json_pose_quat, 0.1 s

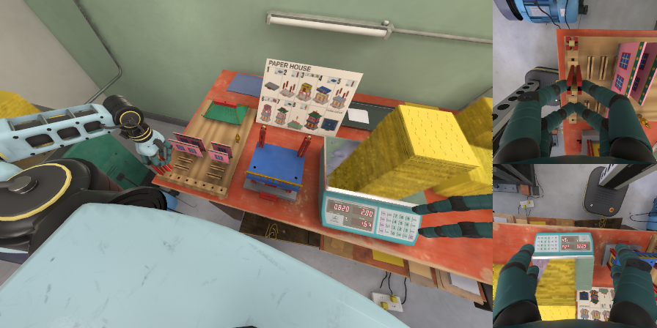R 301 -281 1196, 0 0 -100, -21 98 0, 112, tips 19 -66 131, 19 66 131, -19 66 131, -19 -66 131. L 267 437 967, 1 0 -100, 99 15 1, 13, tips 19 14 130, 19 -15 131, -19 -6 127, -19 5 127. Base. Head 25 60. Camera 111 29 1477, 45 21 -87, 43 -91 0
{"right": {"position": [0.301, -0.281, 1.196], "rotation": [0.001, 0.108, -0.994, 0.000], "gripper": 0.112, "thumb": [0.019, -0.066, 0.131], "index": [0.019, 0.066, 0.131], "middle": [-0.019, 0.066, 0.131], "ring": [-0.019, -0.066, 0.131]}, "left": {"position": [0.267, 0.437, 0.967], "rotation": [0.004, 0.651, 0.759, 0.002], "gripper": 0.013, "thumb": [0.019, 0.014, 0.130], "index": [0.019, -0.015, 0.131], "middle": [-0.019, -0.006, 0.127], "ring": [-0.019, 0.005, 0.127]}, "base": [0.000, 0.000, 0.000], "head": [0.439, 1.047]}

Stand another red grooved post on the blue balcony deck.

{"left": {"position": [0.292, 0.389, 1.006], "rotation": [0.003, 0.652, 0.759, 0.000], "gripper": 0.000, "thumb": [0.019, -0.001, 0.124], "index": [0.019, 0.009, 0.119], "middle": [-0.019, 0.007, 0.121], "ring": [-0.019, -0.008, 0.120]}}
